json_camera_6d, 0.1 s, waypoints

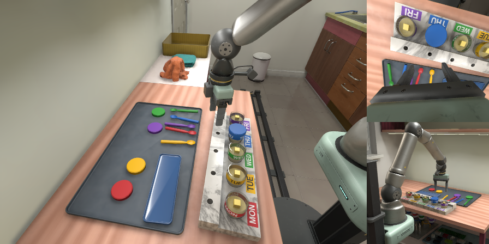R 108 -25 613, 0 78 63, 12 63 -77, 72. Base. Camera 491, 1 -77 -63
{"arm": {"position": [0.108, -0.025, 0.613], "rotation": [0.993, -0.075, 0.096, 0.122, 0.627, -0.770], "gripper": 0.072}, "base": [0.000, 0.000, 0.000]}

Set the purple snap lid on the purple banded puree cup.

{"arm": {"position": [0.035, -0.029, 0.637], "rotation": [0.991, -0.073, 0.109, 0.131, 0.627, -0.768], "gripper": 0.072}, "base": [0.000, 0.000, 0.000]}
